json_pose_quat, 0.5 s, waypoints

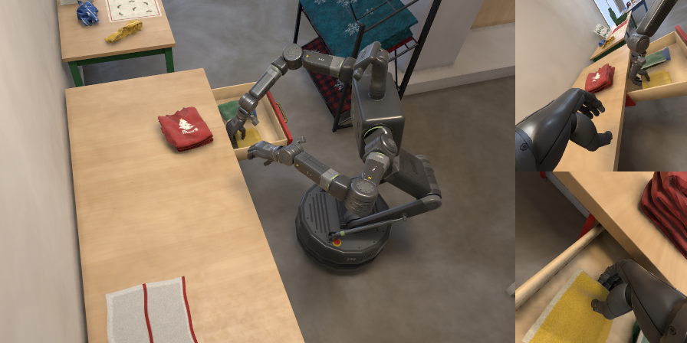R 607 -139 687, -24 -10 -97, 88 40 -26, 26, tips 15 26 125, 21 68 125, 4 67 125, -13 68 122, -27 70 109. L 525 186 932, 18 -17 -97, -71 66 -24, 40, tips 15 -20 124, 21 -74 125, 4 -74 125, -13 -75 122, -28 -76 109. Base. Camera 659 1396 2383, -6 -62 -78, -100 3 6
{"right": {"position": [0.607, -0.139, 0.687], "rotation": [0.073, -0.538, -0.833, 0.109], "gripper": 0.026, "thumb": [0.015, 0.026, 0.125], "index": [0.021, 0.068, 0.125], "middle": [0.004, 0.067, 0.125], "ring": [-0.013, 0.068, 0.122], "little": [-0.027, 0.070, 0.109]}, "left": {"position": [0.525, 0.186, 0.932], "rotation": [0.048, -0.396, 0.910, -0.113], "gripper": 0.040, "thumb": [0.015, -0.020, 0.124], "index": [0.021, -0.074, 0.125], "middle": [0.004, -0.074, 0.125], "ring": [-0.013, -0.075, 0.122], "little": [-0.028, -0.076, 0.109]}, "base": [0.000, 0.000, 0.000]}

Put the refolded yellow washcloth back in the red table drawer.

{"right": {"position": [0.617, -0.139, 0.689], "rotation": [0.028, -0.546, -0.836, 0.048], "gripper": 0.035, "thumb": [0.015, 0.021, 0.125], "index": [0.021, 0.072, 0.125], "middle": [0.004, 0.072, 0.125], "ring": [-0.013, 0.073, 0.122], "little": [-0.027, 0.075, 0.109]}, "left": {"position": [0.525, 0.186, 0.933], "thumb": [0.015, -0.019, 0.124], "middle": [0.004, -0.075, 0.125], "little": [-0.028, -0.077, 0.109]}}
